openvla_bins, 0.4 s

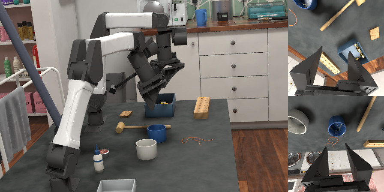R 22 34 1595, 49 83 27, -9 -26 96, 52. L 54 -48 1767, 9 96 27, -56 -17 81, 75. Camera 612, -8 -96 -28

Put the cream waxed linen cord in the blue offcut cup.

125 123 124 127 129 129 177 128 128 128 128 128 128 255
